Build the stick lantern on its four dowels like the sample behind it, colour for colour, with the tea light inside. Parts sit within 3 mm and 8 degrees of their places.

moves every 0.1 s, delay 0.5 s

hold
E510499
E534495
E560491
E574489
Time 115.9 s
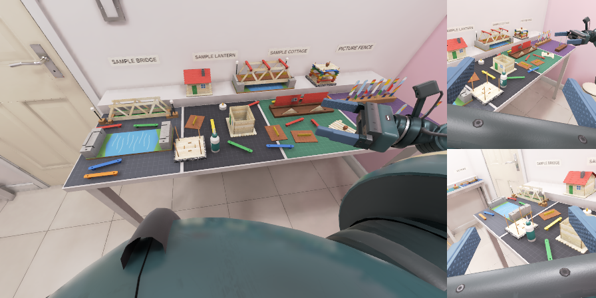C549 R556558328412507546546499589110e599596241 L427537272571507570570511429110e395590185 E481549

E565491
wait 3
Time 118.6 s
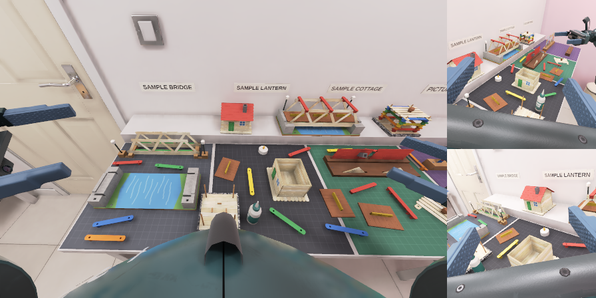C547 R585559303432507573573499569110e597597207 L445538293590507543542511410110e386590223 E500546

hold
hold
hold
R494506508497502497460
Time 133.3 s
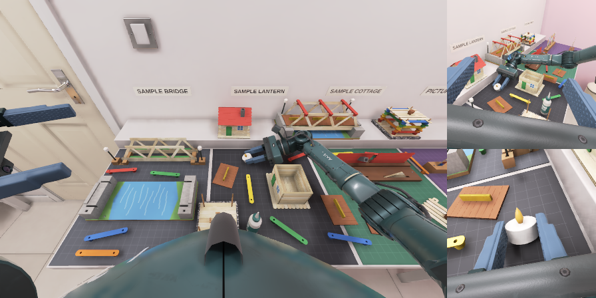C546 R520623356409541500500500600036e589586284 L445538293590507543543511410110e387591221 E500546

hold
hold
R501500500500500493500
R501500500500500486497
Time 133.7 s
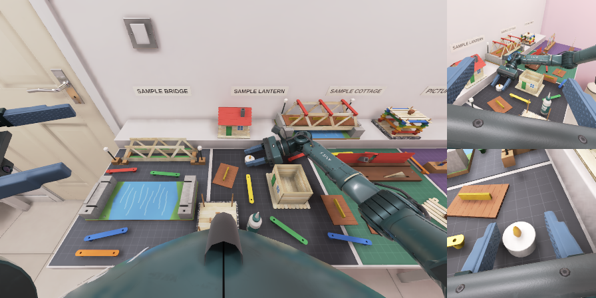C546 R520623356409542500500500600056e588586284 L445538293590507543543511410110e387591221 E500546

R502500500500500482500
R502500499500500482500
R502500499500500482500
R502500500500500483500
R502500500500500483500
R502500499500500483500
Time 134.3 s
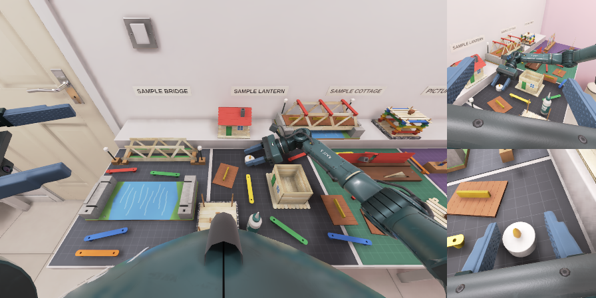C546 R520623356415553500500500600053e591583286 L445538293590507543542511410110e387591221 E500546

R502500499500499482500
R502500499500499483500
R502500499500500483500
R502501499500500483500
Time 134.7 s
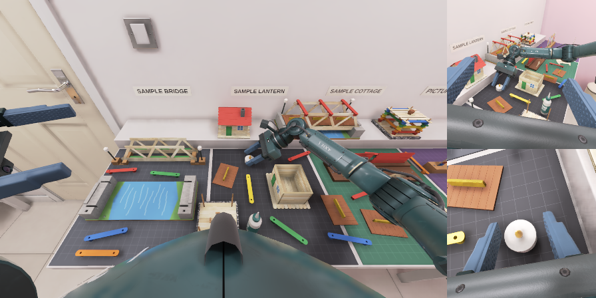C546 R521623356432573500500500600053e593577289 L445538293590507543542511410110e387591221 E500546

R502502499500500482500
R502502499500500484500
R501501499500500490500
hold
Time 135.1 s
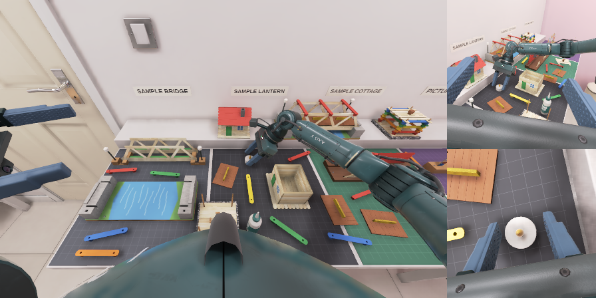C546 R522623355452588500499500600053e591572294 L445538293590507543543511410110e387591221 E500546

hold
R501500500500500500479
hold
R500500500
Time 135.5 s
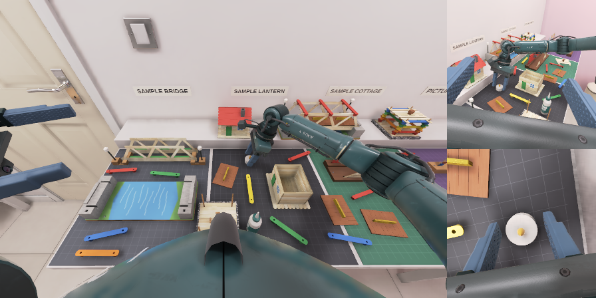C546 R523624355474597500499500600053e586568298 L445538293590507543543511410110e387591221 E500546

hold
hold
hold
R499490500
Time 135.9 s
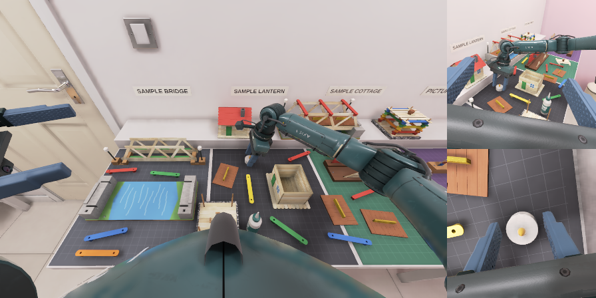C546 R523624355476597500499500600043e586568298 L445538293590507543543511410110e387591221 E500546

R498478497
R495468489
R490464480
R485463472
R483463467
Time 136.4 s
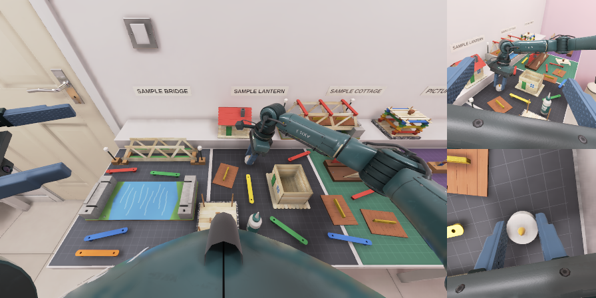C546 R523624354476597500499500600036e586568298 L445538293590507543543511410110e387591221 E500546

R481467462
R479472459e499498501
R478478457
R476484454
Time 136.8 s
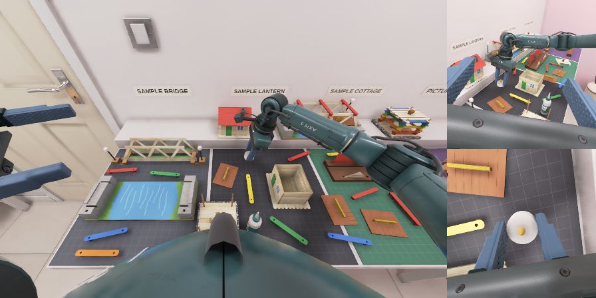C546 R520611349476597500499500600036e590563299 L445538293590507543542511410110e387591221 E500546

R476490454
R476495453
R476498452
R476500452
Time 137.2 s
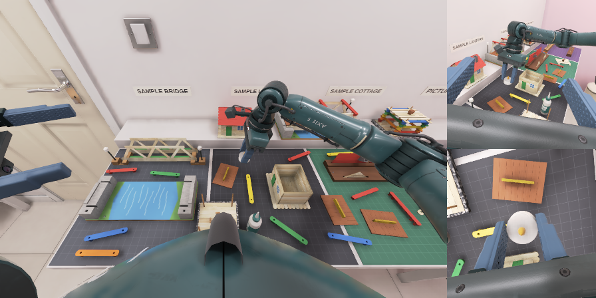C546 R512597332476597500499500600036e590562299 L445538293590507543542511410110e387591221 E500546

R477500455
R479500459
R484500467
R489501478
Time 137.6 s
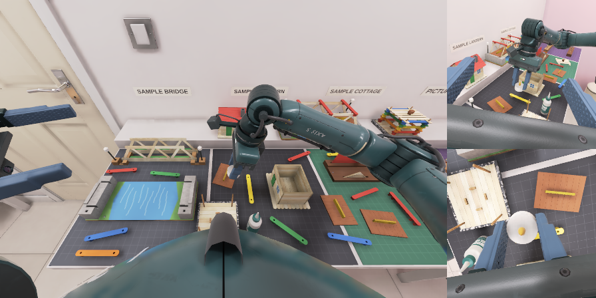C546 R502594312476597500499500600036e585563301 L445538293590507543542511410110e387591221 E500546

R495501490
R498500497
hold
hold
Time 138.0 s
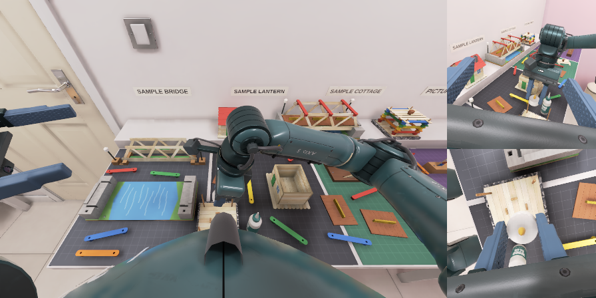C546 R493593294476597500499500600036e576566303 L445538293590507543542511410110e387591221 E500546

R503507504
R505514509
R506520510
R504522508
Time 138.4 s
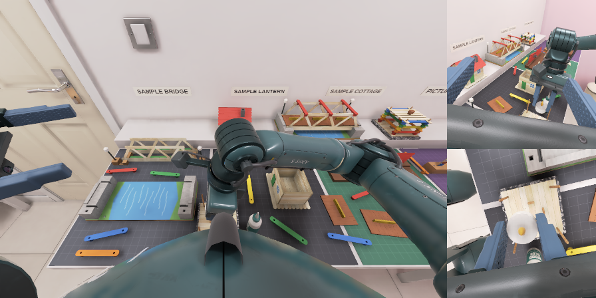C546 R491594290476597500499500600036e574566304 L445538293590507543542511410110e387591221 E500546

R503526505
R501528502
R501530500
R500529500
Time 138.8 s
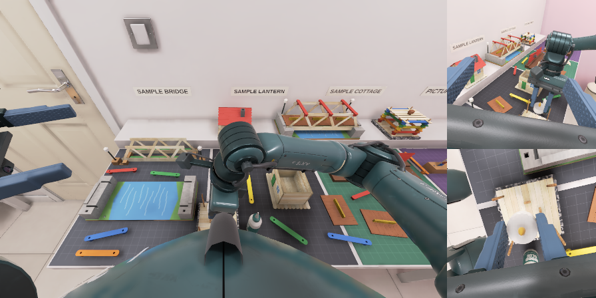C546 R492599293476597499499500600036e577568302 L445538293590507543542511410110e387591221 E500546

R500526500501499500500
R500523500
R501517500
R501510500
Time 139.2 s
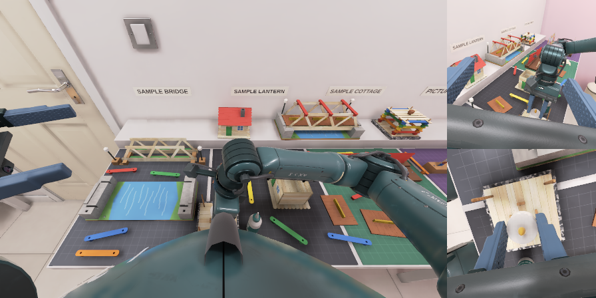C546 R493610294476597499499500600036e580573298 L445538293590507543543511410110e387591221 E500546

R501505500
R500502500500501499510
R500502500500501499509
hold
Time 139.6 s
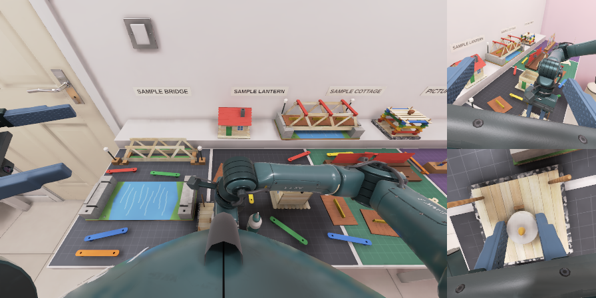C546 R493620294476597500498500600036e581577295 L445538293590507543543511410110e387591221 E500546

hold
hold
hold
R500487500
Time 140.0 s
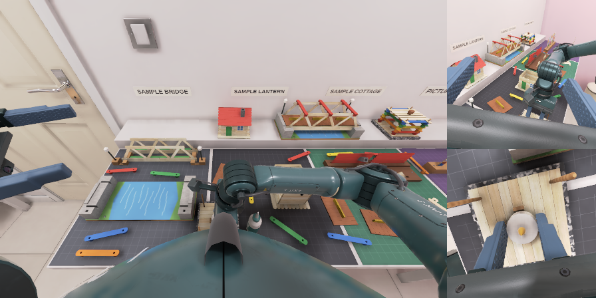C546 R493621294476597500499500600045e581577295 L445538293590507543543511410110e387591221 E500546

R500474500
R500461500
R501455501
R507455506499498500500
R516463513499496500500
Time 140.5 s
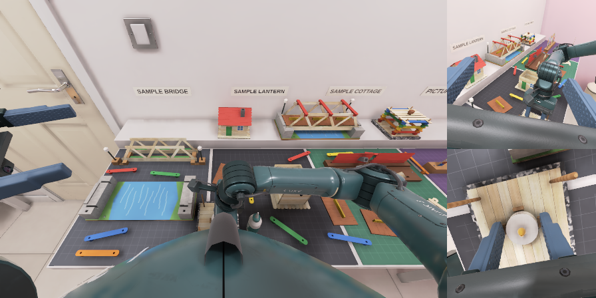C546 R493619294476597500499500600045e581577296 L445538293590507543543511410110e387591221 E500546

R529479524500494500500
R539493532500494500500
R544500535500494500500
R546500536500494500500
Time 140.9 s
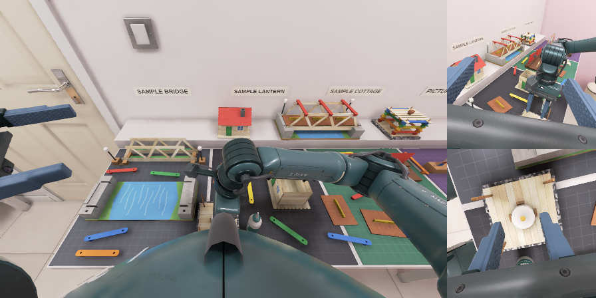C546 R494602295476597500498500600045e580569300 L445538293590507543542511410110e387591221 E500546

R546500536500494500500
R545500536500494500500
R544500536500493500500
R544501536500493500500
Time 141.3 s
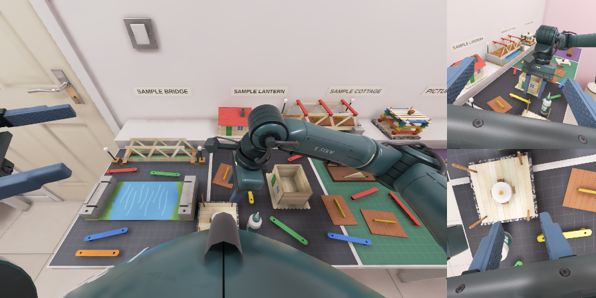C546 R509597307476597498489500599045e594563296 L445538293590507543542511410110e387591221 E500546

R545503536500494500500
R545505535500494500500
R544508534500494500500
R544512535501493499500
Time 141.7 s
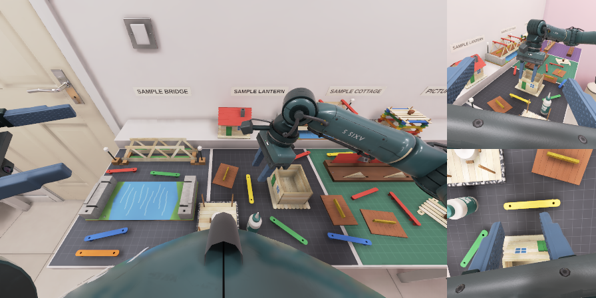C546 R528597322476597495480500598045e605559289 L445538293590507543543511410110e387591221 E500546

R542516534501493499500
R541518533500494500500
R538520530500494500500
R535520527501494499500
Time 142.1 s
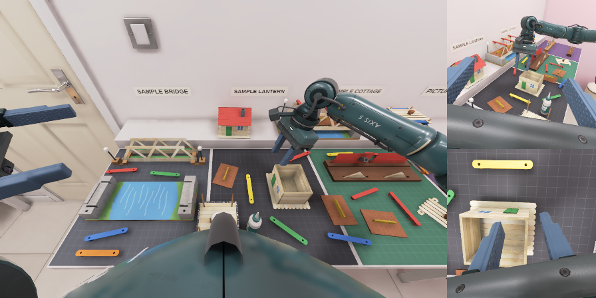C546 R547599337476597493472500596045e610557286 L445538293590507543543511410110e387591221 E500546

R526516521501496499500
R518511515501497499500
R508506508
hold
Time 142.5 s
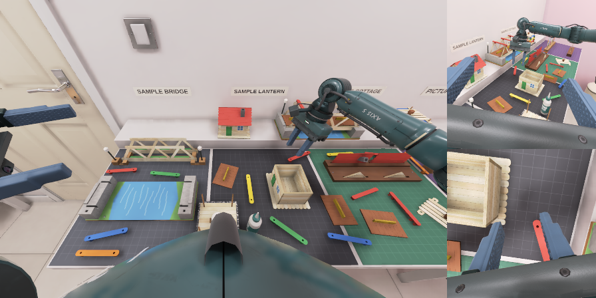C546 R564606351477597490463500593045e608557288 L445538293590507543543511410110e387591221 E500546

R500500500500500500500
hold
hold
R497511499500500500479
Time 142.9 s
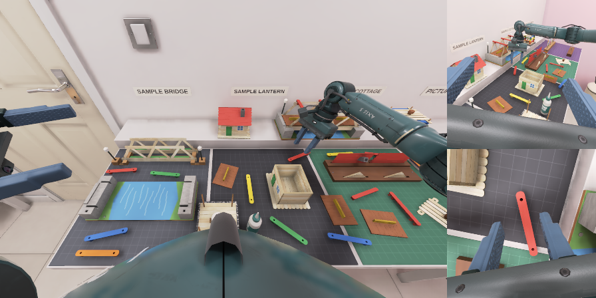C546 R572611358478597490459500591045e605557291 L445538293590507543543511410110e387591221 E500546

R494522498
R493529497
R494529498
R496525498
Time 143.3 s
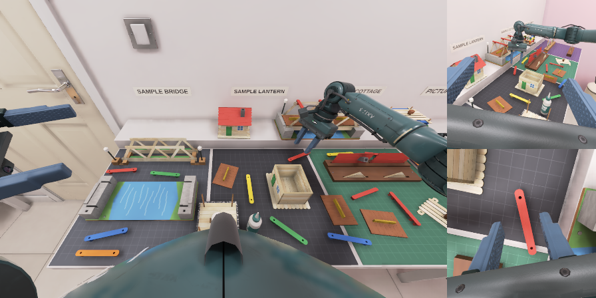C546 R572611358478597490459500591045e605557291 L445538293590507543542511410110e387591221 E500546

R498517499
R500508500
R500503500
hold
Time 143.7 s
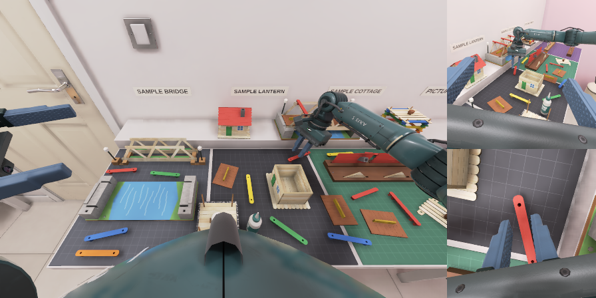C546 R570621357478597490459500591024e603562290 L445538293590507543543511410110e387591221 E500546

R500500500500499500484
R500500500
R500500500500500500500
hold
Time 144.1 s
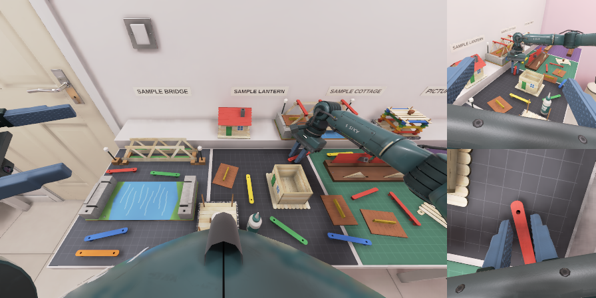C546 R569626357478597490459500591024e602564290 L445538293590507543543511410110e387591221 E500546

hold
hold
R499490500
R497479498
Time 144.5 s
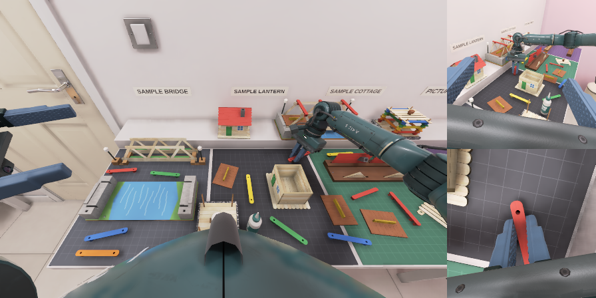C546 R569626357478597490458500591013e602564290 L445538293590507543543511410110e387591221 E500546

R489471493500502500500
R479470487500504500500
R470469481500506500500
R466469478499506500500
R463471476499506500500
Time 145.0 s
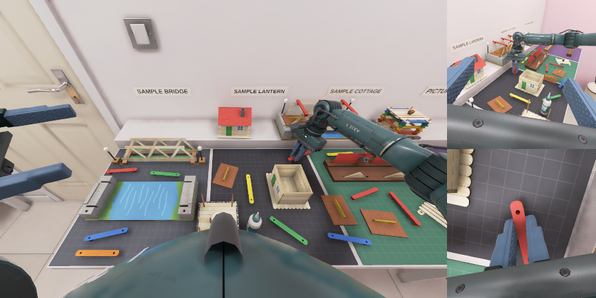C546 R569622357478597490458500591013e603562290 L445538293590507543543511410110e387591221 E500546

R461474475500507501500
R460479474500507501500
R459483473499507500500
R458488473499506500500
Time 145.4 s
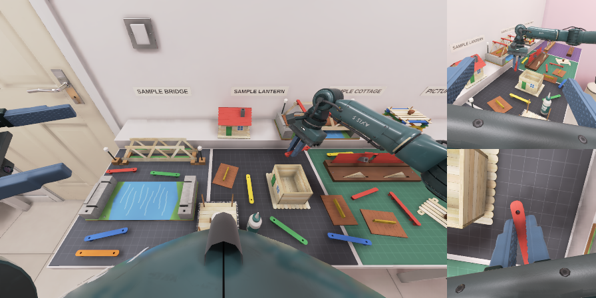C546 R558609349478597492465500594013e607559288 L445538293590507543542511410110e387591221 E500546

R456492472500506500500
R457496472500506501500
R456499471500507501500
R457501471500507500500
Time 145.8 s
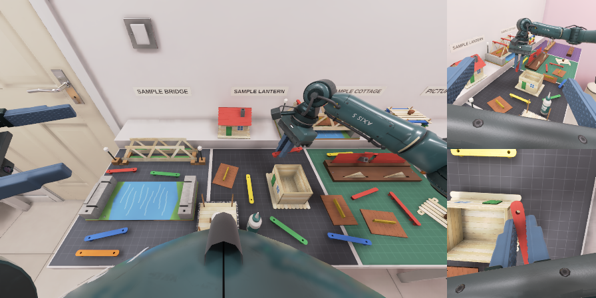C546 R541600338477597494474500597013e607558289 L445538293590507543542511410110e387591221 E500546

R457500472500506500500
R456500471499506500500
R457500472500506500500
R459500473500506500500
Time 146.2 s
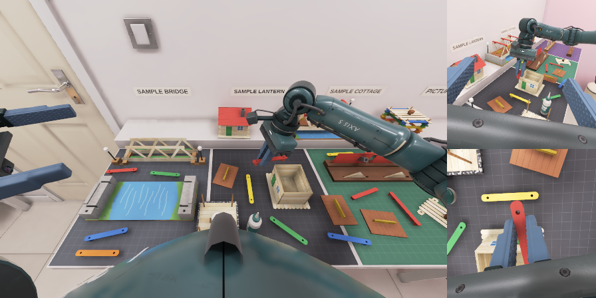C546 R523597326476597496483500599013e601561293 L445538293590507543542511410110e387591221 E500546

R464500476500505501500
R472500481500504501500
R481500488500503500500
R491500494
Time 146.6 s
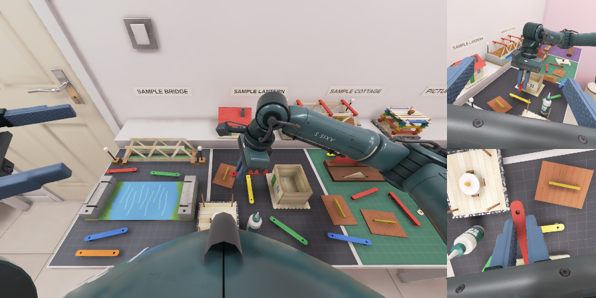C546 R505598314476597498492500600013e589564299 L445538293590507543543511410110e387591221 E500546

hold
R500500500
hold
R499501500
